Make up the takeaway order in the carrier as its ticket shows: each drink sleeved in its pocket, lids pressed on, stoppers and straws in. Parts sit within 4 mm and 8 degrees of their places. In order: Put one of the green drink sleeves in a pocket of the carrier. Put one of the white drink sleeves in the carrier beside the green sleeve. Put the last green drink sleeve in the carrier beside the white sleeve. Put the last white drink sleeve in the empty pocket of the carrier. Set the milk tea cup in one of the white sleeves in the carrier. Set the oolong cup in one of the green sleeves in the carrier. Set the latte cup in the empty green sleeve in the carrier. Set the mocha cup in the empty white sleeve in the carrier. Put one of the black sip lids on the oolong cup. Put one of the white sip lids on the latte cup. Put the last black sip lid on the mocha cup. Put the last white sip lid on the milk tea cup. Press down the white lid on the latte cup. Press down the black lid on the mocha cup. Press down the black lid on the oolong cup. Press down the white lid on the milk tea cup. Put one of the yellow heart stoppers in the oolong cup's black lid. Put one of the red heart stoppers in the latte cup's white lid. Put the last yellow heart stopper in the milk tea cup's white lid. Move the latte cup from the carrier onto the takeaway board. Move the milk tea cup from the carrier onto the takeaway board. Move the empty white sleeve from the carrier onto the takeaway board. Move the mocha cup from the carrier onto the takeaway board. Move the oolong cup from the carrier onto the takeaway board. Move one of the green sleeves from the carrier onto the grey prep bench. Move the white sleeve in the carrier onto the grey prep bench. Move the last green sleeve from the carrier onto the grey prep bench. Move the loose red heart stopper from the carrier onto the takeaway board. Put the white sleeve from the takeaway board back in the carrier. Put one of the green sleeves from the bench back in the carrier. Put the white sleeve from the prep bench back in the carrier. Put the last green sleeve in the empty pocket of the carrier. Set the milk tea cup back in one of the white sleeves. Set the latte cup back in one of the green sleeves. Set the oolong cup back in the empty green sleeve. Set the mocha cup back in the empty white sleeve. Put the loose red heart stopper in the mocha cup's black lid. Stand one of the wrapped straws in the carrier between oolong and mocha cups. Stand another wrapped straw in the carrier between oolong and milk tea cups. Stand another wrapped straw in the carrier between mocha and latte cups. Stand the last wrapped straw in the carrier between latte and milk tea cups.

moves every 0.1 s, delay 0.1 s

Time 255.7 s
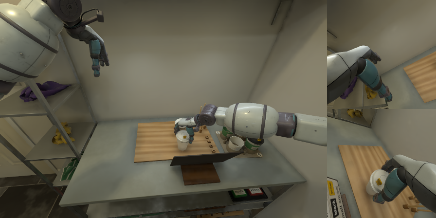C536 R532657392500600497431502573084t523505653i534611654m509608654e638569308 L432548393500600500511500401119t522514652i530370654m506370654e367559301

R500501500
R500500499
Rt499509500
R500499500
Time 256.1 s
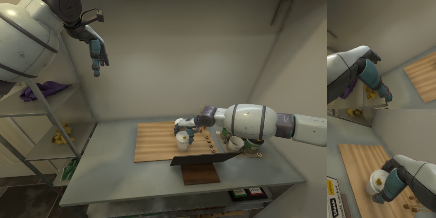C536 R532658392500600498431502573084t523505653i533611654m509608654e638570308 L432548393500600500511500401119t522514652i530370654m506370654e367559301

hold
hold
hold
R500500500
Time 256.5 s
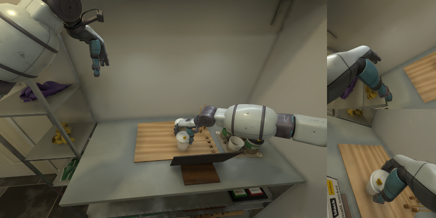C536 R532658392500600498431502573084t522505653i533611654m509608654e638570308 L432548393500600500511500401119t522514652i530370654m506370654e367559301

hold
hold
R500501500
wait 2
Rt499507500i500497500m500497500
Rt500502500i500499500m500499500
Rt500499500i500501500m500501500
hold
Ri500501500m500501500
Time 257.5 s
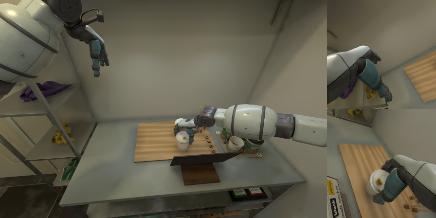C536 R532659392500600498431502573086t523504653i534612654m509608654e638570308 L432548393500600500511500401119t522514652i530370654m506370654e367559301

Rt500499500i500501500m500502500
Rt500497500i500503500m500504500
Rt500493500i500506500m500508500
Rt499491500i500508500m500511500
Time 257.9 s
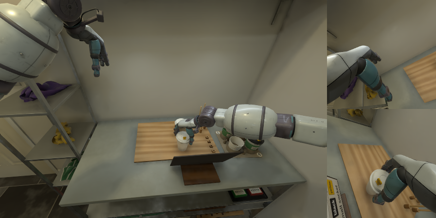C536 R532659392500600498431502573091t523502653i534614654m509611654e638570308 L432548393500600500511500401119t522514652i530370654m506370654e367559301

Rt499494500
Rt499498500
hold
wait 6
R500498500
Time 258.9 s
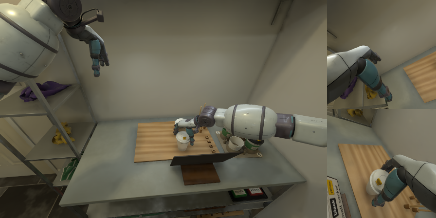C536 R532659392500600498431502573106t522495653i534621654m509621654e638570308 L432548393500600500511500401119t522514652i530370654m506370654e367559301

R500490500
R501480500
R503472500
R507470499e508484495
